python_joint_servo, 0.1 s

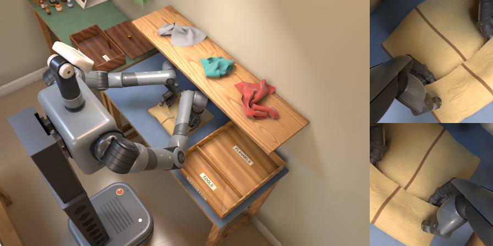R joints 39 13 -40 71 43 -95 44, 528 -34 874, -69 7 -72, 72 5 -69, 27, tips 17 25 123, 25 69 125, 6 68 124, -14 68 121. L joints 33 23 -34 78 45 -96 34, 529 142 872, -69 -5 -72, -72 7 69, 26, tips 17 -25 123, 25 -68 125, 6 -67 124, -14 -68 121. Torso joints 762. Base. Camera -111 -728 2259, 39 42 -82, 78 -62 5
right.servo_j([0.685, 0.220, -0.693, 1.247, 0.749, -1.659, 0.759])
right.gripper.move(0.027)
right.move_thumb(0.017, 0.025, 0.123)
right.move_index(0.025, 0.069, 0.125)
right.move_middle(0.006, 0.068, 0.124)
right.move_ring(-0.014, 0.068, 0.121)
left.servo_j([0.579, 0.405, -0.589, 1.361, 0.786, -1.680, 0.594])
left.gripper.move(0.026)
left.move_thumb(0.017, -0.025, 0.123)
left.move_index(0.025, -0.068, 0.125)
left.move_middle(0.006, -0.067, 0.124)
left.move_ring(-0.014, -0.068, 0.121)
torso.move(0.762)
base.move(0.000, 0.000, 0.000)

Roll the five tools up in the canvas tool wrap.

right.servo_j([0.690, 0.220, -0.690, 1.246, 0.751, -1.664, 0.760])
right.gripper.move(0.026)
right.move_index(0.026, 0.069, 0.124)
right.move_ring(-0.015, 0.068, 0.121)
left.servo_j([0.584, 0.406, -0.587, 1.359, 0.789, -1.684, 0.592])
left.move_middle(0.006, -0.068, 0.125)
left.move_ring(-0.015, -0.068, 0.121)
